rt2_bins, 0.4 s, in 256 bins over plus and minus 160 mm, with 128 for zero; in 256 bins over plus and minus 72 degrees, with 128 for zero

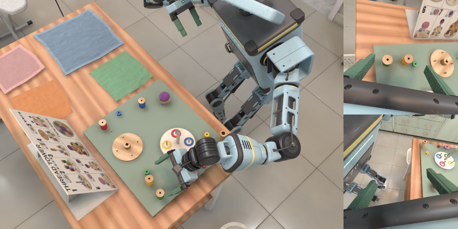R 326 -61 275, -21 74 -64, 83 48 28, 110. L 677 429 137, 67 -14 -73, -7 -99 12, 110. Base. Camera 816 772 1202, -22 -46 -86, -90 43 0

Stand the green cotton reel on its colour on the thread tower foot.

0 128 128 128 128 128 128 0 139 139 125 136 129 132 0 128 128 128
